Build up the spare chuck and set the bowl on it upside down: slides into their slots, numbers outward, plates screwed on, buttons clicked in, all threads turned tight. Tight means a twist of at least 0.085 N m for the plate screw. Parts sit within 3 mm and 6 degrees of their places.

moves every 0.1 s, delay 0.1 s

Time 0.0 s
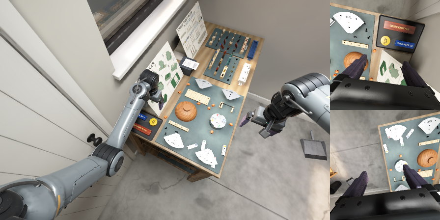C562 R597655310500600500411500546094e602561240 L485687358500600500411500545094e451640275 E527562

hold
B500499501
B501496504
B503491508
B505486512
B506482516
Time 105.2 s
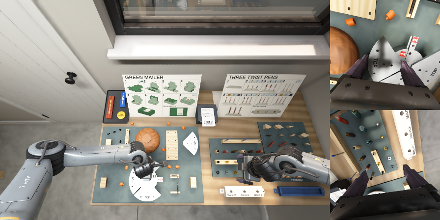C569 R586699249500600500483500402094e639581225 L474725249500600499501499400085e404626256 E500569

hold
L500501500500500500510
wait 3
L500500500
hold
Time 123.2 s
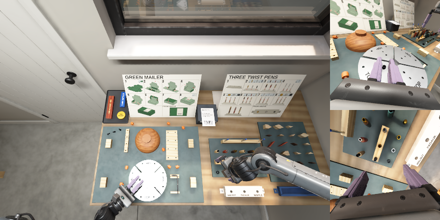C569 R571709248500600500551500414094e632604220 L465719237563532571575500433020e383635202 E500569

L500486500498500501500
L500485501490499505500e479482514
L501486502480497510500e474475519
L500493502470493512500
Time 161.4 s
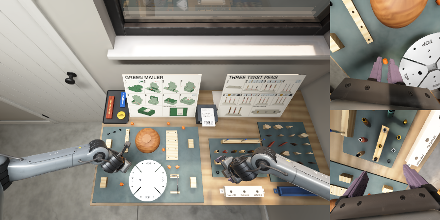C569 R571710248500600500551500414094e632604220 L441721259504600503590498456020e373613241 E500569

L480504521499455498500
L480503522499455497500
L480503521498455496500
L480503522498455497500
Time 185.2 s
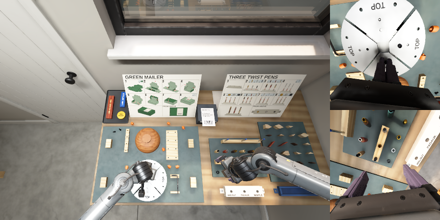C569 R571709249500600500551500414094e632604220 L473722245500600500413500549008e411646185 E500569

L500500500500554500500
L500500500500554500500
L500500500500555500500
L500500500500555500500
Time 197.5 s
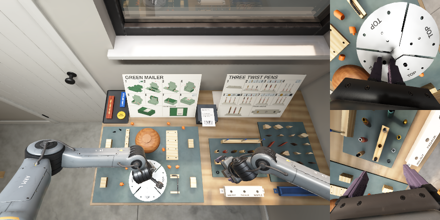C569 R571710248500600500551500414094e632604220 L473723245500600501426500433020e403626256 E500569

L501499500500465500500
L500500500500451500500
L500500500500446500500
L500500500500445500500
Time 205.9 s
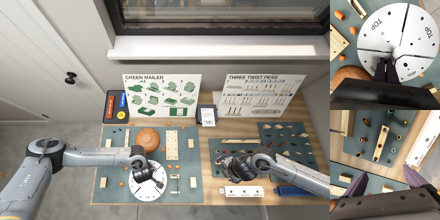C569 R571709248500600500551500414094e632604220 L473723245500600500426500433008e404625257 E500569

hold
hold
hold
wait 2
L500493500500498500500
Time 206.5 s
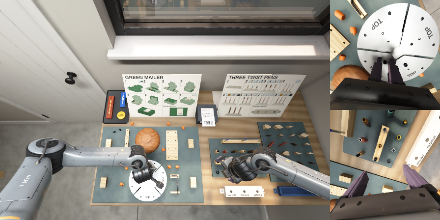C569 R571710249500600500551500414094e632604220 L473723245500600500426500432020e404625257 E500569

L500486501500494500496
L498487504500483500500
L496491505500472500500
L496496505500464500500
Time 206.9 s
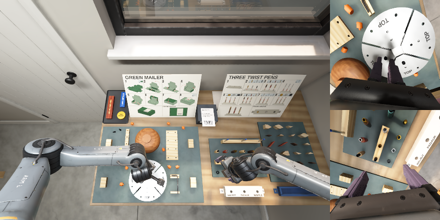C569 R571710249500600500551500414094e632604220 L472718247500600500445500416020e401625256 E500569

L496500506500458500500
L495502507501456500500
L494501507501456500500
L494501507500456500500
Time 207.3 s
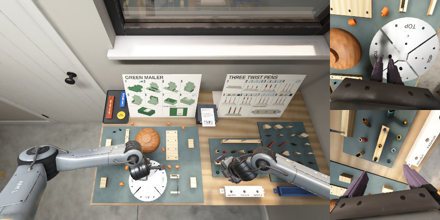C569 R571710248500600500551500414094e632604220 L470718249500600501507501400016e398628250 E500569

L495501507500456500500
L495502507501456501500
L494502507501455501500
L495501507501455500500
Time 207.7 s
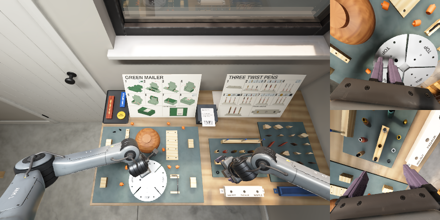C569 R571709248500600500551500414094e632604220 L468718252499600501568501427016e396631245 E500569

L494501507501456500500e496508484
L495501507501456500500
L495501507501456500500
L495501508501456500500
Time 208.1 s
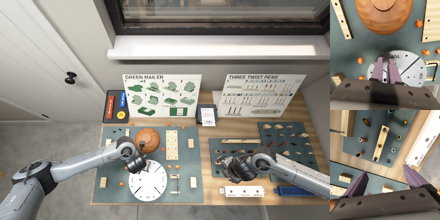C569 R571709248500600500551500414094e632604220 L465719256498600501599502486016e395634238 E500569

L495501507501456500500
L495501507501456500500
L495501507501456500500
L495501507501456499500
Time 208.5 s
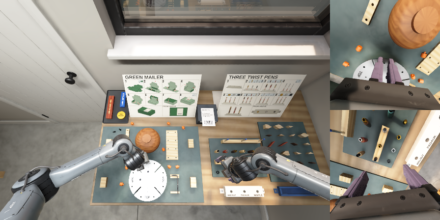C569 R571709249500600500551500414094e632604220 L463719259498600501586501551016e395636233 E500569

L495501507501456499500
L494501507501456500500
L495501507501456500500
L495502507501456500500
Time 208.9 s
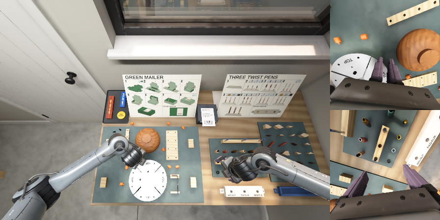C569 R571709249500600500551500414094e632604220 L461720262498600501536500593016e396639227 E500569

L494502507501456500500e507508483
L495501507501456500500
L495501507501456500500
L495501508502456500500
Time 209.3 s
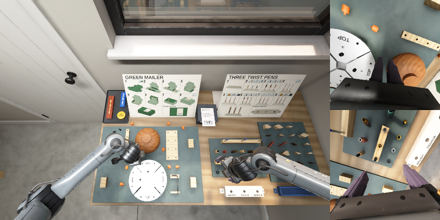C569 R571710249500600500551500414094e632604220 L458720265498600501469498595016e400643220 E500569

L495501507502456500500
L495501507502456499500
L495501507502456499500
L494501507501456500500
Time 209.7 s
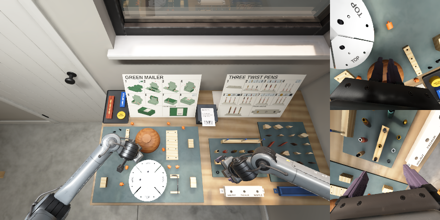C569 R571710248500600500551500414094e632604220 L456721268498600502417497555016e405646212 E500569

L495501507501456499500
L495501507502456499500
L494501507502456500500
L493501509502456500500
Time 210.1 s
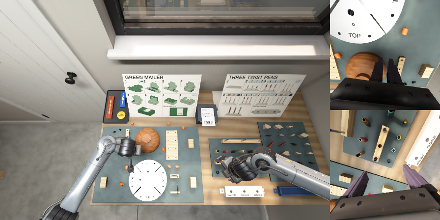C569 R571710248500600500551500414094e632604220 L453721271497600502401497490016e413649204 E500569

L490502513502456500500
L482503524503458500500
L474505535503462500500
L466506545503472501500e497499527
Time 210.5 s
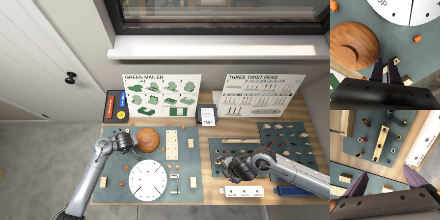C569 R571709248500600500551500414094e632604220 L446723281496600503426499433016e418650203 E500569

L464507549503482501500e491496537
L465506547502489501500e489494537
L471506539502492501500
L482509524
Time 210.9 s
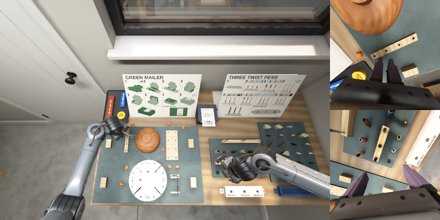C569 R571709249500600500551500414094e632604220 L431726301493600505442500418016e414648218 E500569

L491511511501498501500
L497507502
hold
hold
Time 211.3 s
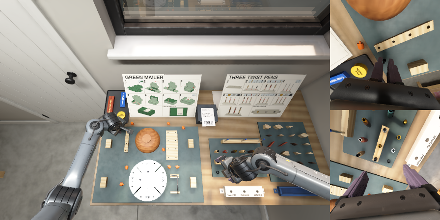C569 R571709249500600500551500414094e632604220 L429729304493600505444500417016e412647221 E500569

hold
hold
L501506500
L501511500
L500514500499499499500
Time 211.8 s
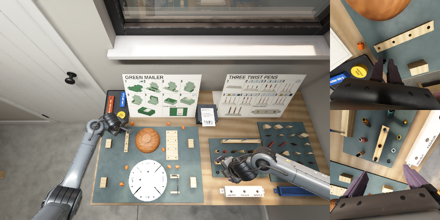C569 R571709249500600500551500414094e632604220 L429731304492600505444500417016e412647222 E500569

L500515500
L500512500500500500500
L500507500501500500484
L500503500
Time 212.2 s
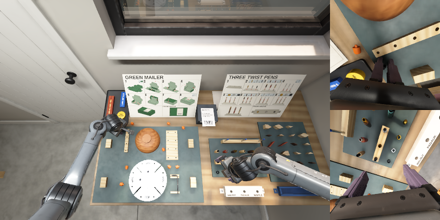C569 R571709248500600500551500414094e632604220 L429736304493600504444500417016e412646224 E500569

L500503499500500500500
hold
hold
hold
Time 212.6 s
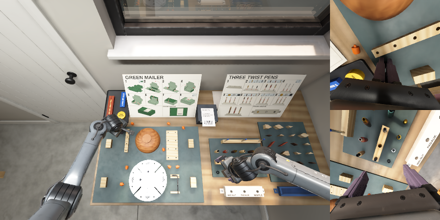C569 R571710248500600500551500414094e632605220 L429736303493600504444500417009e412646224 E500569

L501502500
L501496500
L502488499
L506480491503500497500
L512478481507500493500
L520483465511500488500e488503443
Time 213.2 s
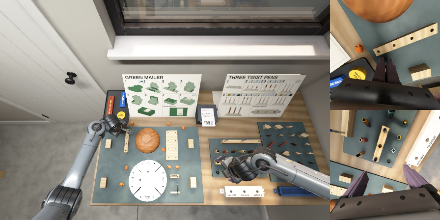C569 R571709249500600500551500414094e632604220 L431730301497600508445505417009e412648214 E500569

L527486454515499484500
L531486447516496481500
L534485446516493479500
L534485447515489477500
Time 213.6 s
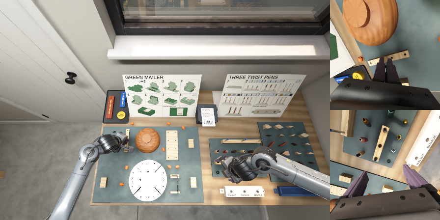C569 R571709248500600500551500414094e632604220 L443723281519594529453535419009e406644181 E500569

L532484447513484474500e509471425
L531483448508479469500e518469432
L530483449504475466500e526469441
L528485452499474464500
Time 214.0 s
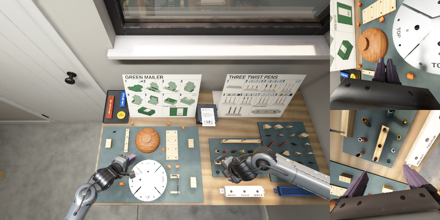C569 R571709248500600500551500414094e632604220 L457716258543574551495559419009e413631152 E500569

L525486455495475462500
L524486458492477461500
L522487460491480461500
L520489465491484465500
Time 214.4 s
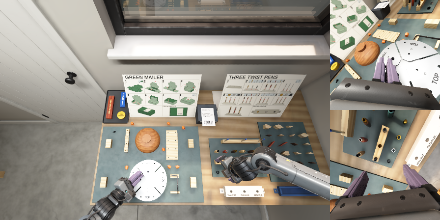C569 R571709248500600500551500414094e632604220 L468710239557550565554537424009e424622139 E500569

L516493470492488470500
L511506479494492478500
L507519488496496487500
L504522495498499494500
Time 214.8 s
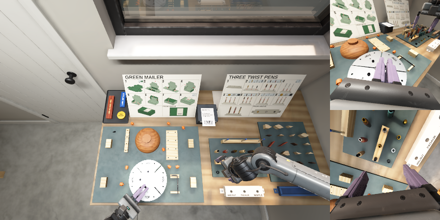C569 R571709248500600500551500414094e632604220 L474710227563533571574503433009e427623140 E500569

L501519498
L500511500
hold
L500500500
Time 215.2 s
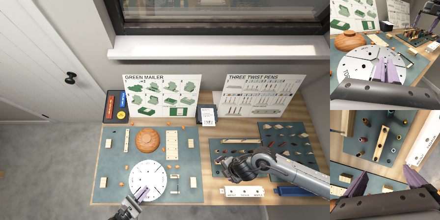C569 R571709249500600500551500414094e632604220 L475717227563532571574500433009e427626143 E500569

hold
hold
L500501500
L500502500
L500502500
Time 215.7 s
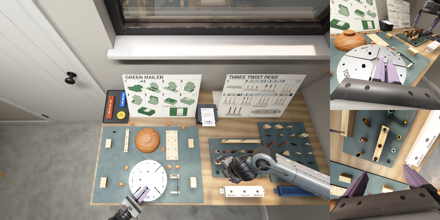C569 R571709248500600500551500414094e632604220 L475717227563532571574500433009e427626143 E500569

L500502500
L500503500
L500504500
L500504500
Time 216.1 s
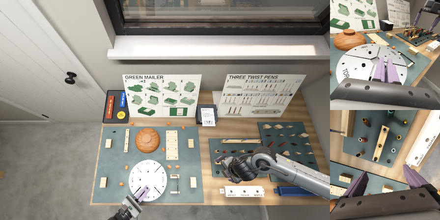C569 R571709249500600500551500414094e632604220 L475718227563532571574501433009e427627144 E500569

L500503500
hold
L500501500
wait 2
L500501500500500500511
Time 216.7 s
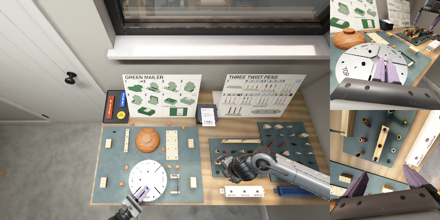C569 R571709248500600500551500414094e632604220 L475719227563532571574500433009e426627144 E500569

hold
hold
hold
hold
hold
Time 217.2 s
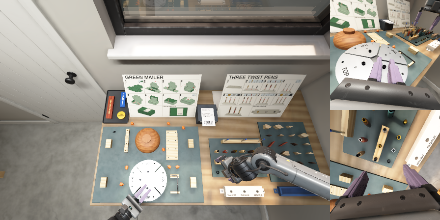C569 R571709248500600500551500414094e632604220 L475719227563532571574500433020e426628145 E500569

L500496500
L500488500
L500483500501501505500
L500480500503504514500
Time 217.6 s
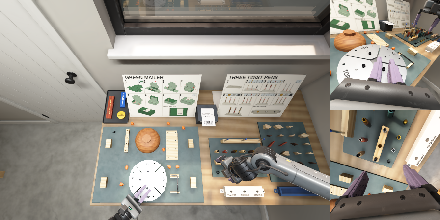C569 R571709248500600500551500414094e632604220 L475715227563533570574503433020e427624141 E500569

L501485500505509524500
L501495501507515533500
L500502501507519537500
L500504500507522538500
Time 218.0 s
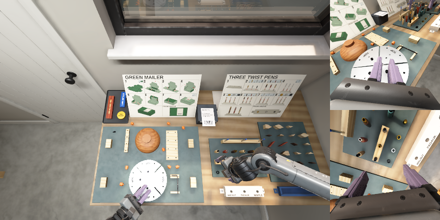C569 R571709249500600500551500414094e632604220 L475712227556555562548539421020e427617135 E500569

L500505499504524537500
L500506500501526536500e497500501
L499506500495524533500
L498506499488518529500
